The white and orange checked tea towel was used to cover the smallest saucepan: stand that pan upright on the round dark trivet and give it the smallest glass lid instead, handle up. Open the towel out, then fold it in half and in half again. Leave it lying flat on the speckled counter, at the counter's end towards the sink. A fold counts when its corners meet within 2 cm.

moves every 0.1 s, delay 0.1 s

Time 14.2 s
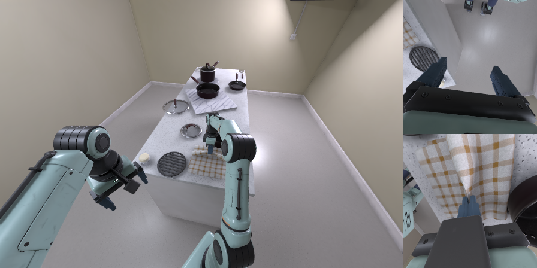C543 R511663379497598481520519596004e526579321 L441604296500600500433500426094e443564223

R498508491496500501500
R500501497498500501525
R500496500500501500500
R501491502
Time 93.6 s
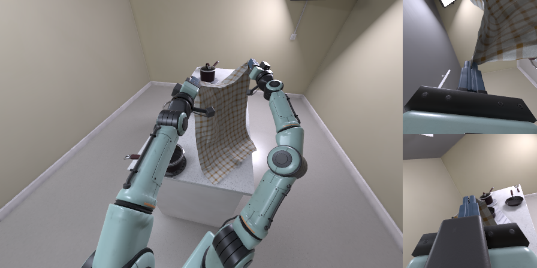C543 R561548437482480596594526523002e564585311 L492548377523492597457589518002e464574250

hold
hold
hold
hold
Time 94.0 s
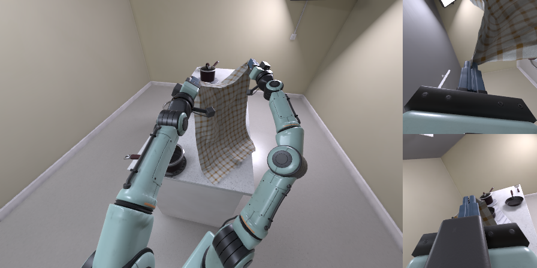C543 R561548437482480596594526523002e564585311 L492548377523492597457589518002e464574250

hold
hold
hold
hold
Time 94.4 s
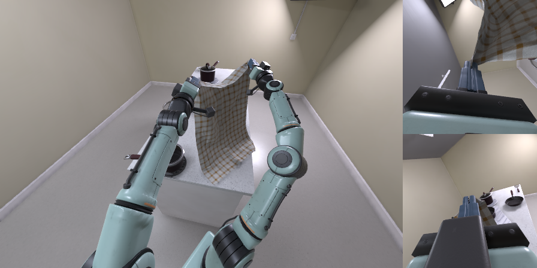C543 R561548437482480596594526523002e564585311 L492548377523492597457589518002e464574250

hold
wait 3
R497500503501501500500 L497500503503499500500
R493500507503503501500 L494500507507497500500
R488500513504505502500 L488501514513495499500
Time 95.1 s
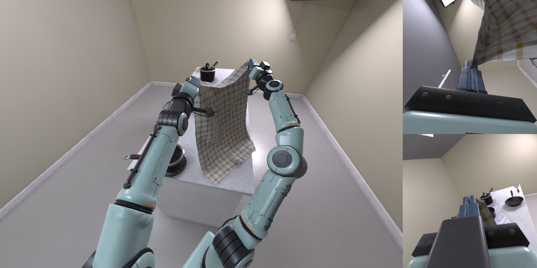C543 R560548438483478596594526522002e564586312 L491548378522489597457588520002e464574250

R484500519506506503500 L485501519517494498500
R482500522506507503500 L481501522520493497500
R480502523507507503500 L480502522521492497500
R481507521505507502500 L481506521517493498500
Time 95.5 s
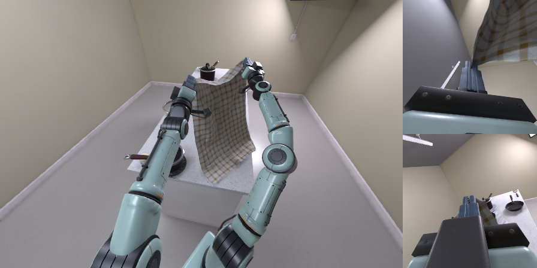C543 R555548444490472596594528518002e562589316 L487548384515471595458585532002e466578254

R482514520503505500500 L483514519511494499500
R484524519499504497500 L484523518504495501500
R484531518497503495500 L484531518499496502500
R484536518496502494500 L484536519496496502500
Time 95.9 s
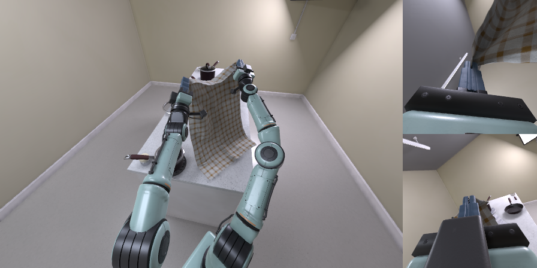C543 R549554452496470595596526512002e558596325 L480555391508460591455580539002e467587264

R484537518495502494500 L485537519494497502500
R484538519495502493500 L486538519494497502500e501515512
R485538518495502494500 L485537518494497503500
R485537517496503494500e495519514 L486537517495497503500
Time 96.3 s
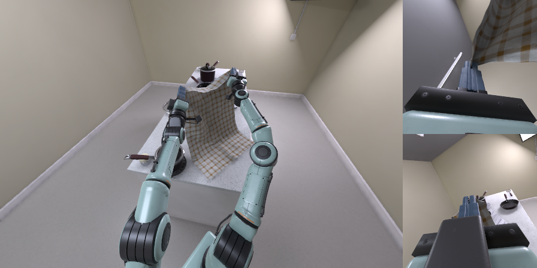C543 R544567458497476597598520508002e556601329 L475568398506467594451582532002e467592268

R487538516497503494500e495522514 L487537516495497502500
R487537515498504494500e495523514 L488537515495497502500
R489536513499505494500e494522513 L489537514494498502500
R490535512499505495500e493521513 L489535513495498502500
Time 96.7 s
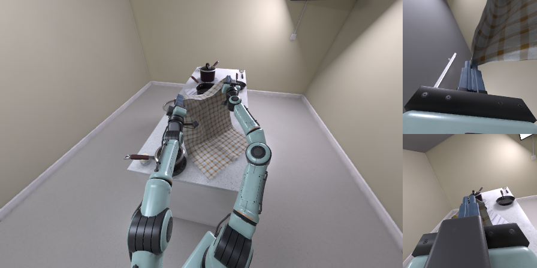C543 R540580463500479598599513503002e554608334 L471580403503473596448582525002e466598272

R488535512499505495500e492521512 L489536513495498502500
R490536512499505495500e491520511 L490537512495498502500
R491535511498503495500 L492534511495498502500
R494533508495500495500 L494532508495499502500
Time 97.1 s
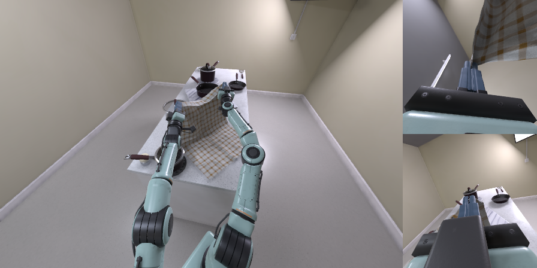C543 R536592467504480598600507498002e551615338 L467592407502479598446582519002e465605275

R496531505491496494500 L496531505495499501500
R498529502488493494500 L497529502495499501500
R500528500486491494500 L500529500495500501500
R503527496485491494500 L503526496493501501500
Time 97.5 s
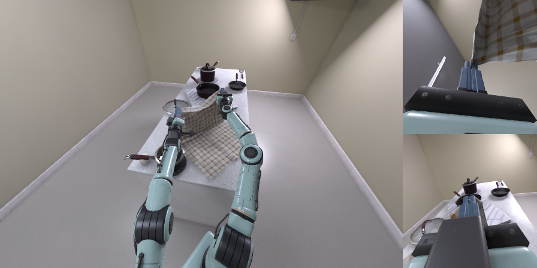C543 R535601469498490599600501502002e551615338 L466601409501484599445582514002e465607276

R507524492485491494500 L506525493489503501500
R512521487486491495500 L510521487484505500500
R516518483486491495500 L514519483480506500500
R518518481486491496500 L516518481478507500500
